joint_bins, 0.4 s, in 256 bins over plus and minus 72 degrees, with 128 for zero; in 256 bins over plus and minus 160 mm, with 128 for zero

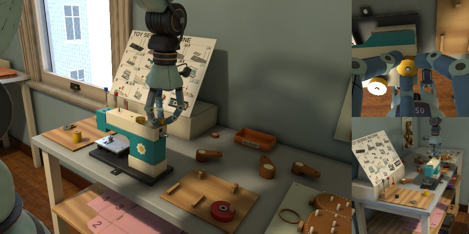R joints 3 13 117 1 42 121, 406 -20 162, 1 0 -100, -57 -82 -1, 19, tips 0 -19 146, 12 7 144, -19 5 145. Torso joints 271. Base. Camera -125 -429 435, 76 53 -37, 58 -81 5

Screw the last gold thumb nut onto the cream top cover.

128 128 128 128 128 115 7 128 128 128 129 127 128 128 129 128 128 128 128 128
